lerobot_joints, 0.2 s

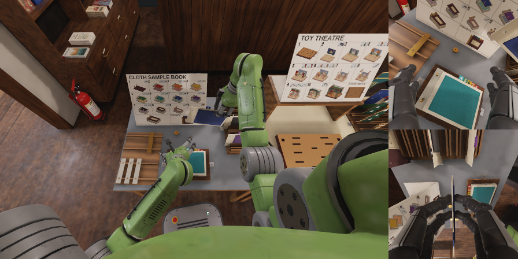R joints 8 -15 81 46 135 147 -53, 508 -202 1048, 4 23 -97, -99 16 0, 0, tips 19 -7 147, 18 8 147, -18 8 146, -18 -7 146. L joints -49 -44 50 93 124 84 -44, 411 13 940, 67 0 -74, 24 -95 22, 126, tips 18 78 144, 18 -79 144, -18 -79 144, -18 79 144. Torso joints 817. Base. Head -10 60. Camera 99 -11 1647, 49 -9 -87, -17 -98 0
{"right_j1.pos": 8.4, "right_j2.pos": -14.6, "right_j3.pos": 81.5, "right_j4.pos": 46.1, "right_j5.pos": 135.4, "right_j6.pos": 146.5, "right_j7.pos": -52.5, "right_grip.pos": 0, "right_thumb_x.pos": 18.5, "right_thumb_y.pos": -7.1, "right_thumb_z.pos": 146.6, "right_index_x.pos": 18.4, "right_index_y.pos": 8.2, "right_index_z.pos": 146.8, "right_middle_x.pos": -18.4, "right_middle_y.pos": 8.1, "right_middle_z.pos": 146.0, "right_ring_x.pos": -18.4, "right_ring_y.pos": -7.4, "right_ring_z.pos": 146.1, "left_j1.pos": -48.8, "left_j2.pos": -43.5, "left_j3.pos": 49.5, "left_j4.pos": 92.5, "left_j5.pos": 123.7, "left_j6.pos": 84.1, "left_j7.pos": -43.8, "left_grip.pos": 100, "left_thumb_x.pos": 18.2, "left_thumb_y.pos": 78.4, "left_thumb_z.pos": 144.0, "left_index_x.pos": 18.4, "left_index_y.pos": -78.5, "left_index_z.pos": 144.2, "left_middle_x.pos": -18.4, "left_middle_y.pos": -78.8, "left_middle_z.pos": 144.1, "left_ring_x.pos": -18.4, "left_ring_y.pos": 78.9, "left_ring_z.pos": 143.8, "t1.pos": 816.8, "forward.pos": 0.0, "left.pos": 0.0, "turn_left.pos": 0.0, "pan.pos": -10.0, "tilt.pos": 59.9}

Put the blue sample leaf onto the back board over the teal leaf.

{"right_j1.pos": 9.6, "right_j2.pos": -22.2, "right_j3.pos": 77.6, "right_j4.pos": 56.2, "right_j5.pos": 144.2, "right_j6.pos": 142.9, "right_j7.pos": -49.0, "right_grip.pos": 0, "right_thumb_x.pos": 18.5, "right_thumb_y.pos": 6.8, "right_thumb_z.pos": 139.9, "right_index_x.pos": 18.4, "right_index_y.pos": -12.7, "right_index_z.pos": 136.3, "right_middle_x.pos": -18.4, "right_middle_y.pos": -10.4, "right_middle_z.pos": 136.9, "right_ring_x.pos": -18.4, "right_ring_y.pos": 10.6, "right_ring_z.pos": 137.1, "left_j1.pos": -54.0, "left_j2.pos": -42.7, "left_j3.pos": 41.9, "left_j4.pos": 95.9, "left_j5.pos": 114.9, "left_j6.pos": 72.9, "left_j7.pos": -18.9, "left_grip.pos": 100, "left_thumb_x.pos": 18.2, "left_thumb_y.pos": 82.2, "left_thumb_z.pos": 142.4, "left_index_x.pos": 18.4, "left_index_y.pos": -80.2, "left_index_z.pos": 143.3, "left_middle_x.pos": -18.4, "left_middle_y.pos": -80.3, "left_middle_z.pos": 143.2, "left_ring_x.pos": -18.4, "left_ring_y.pos": 80.5, "left_ring_z.pos": 142.9, "t1.pos": 817.0, "forward.pos": 0.0, "left.pos": 0.1, "turn_left.pos": 0.0, "pan.pos": -10.0, "tilt.pos": 59.9}
